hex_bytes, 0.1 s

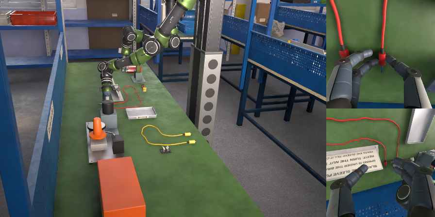R -232 569 1868, -8 96 -27, 29 -24 -93, 58, tips 0 -38 146, 12 37 147, -12 37 147. L -317 754 1683, -5 100 -2, 26 -1 -96, 20, tips 0 19 146, 12 -26 146, -12 -10 147. Base. Camera 1571, 1 41 91, 100 -4 0

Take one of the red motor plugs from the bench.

8008008008008008008998008008008008008008008008007FD8017D9800800800F2C8007587B58008907DD80087C7C3800800800
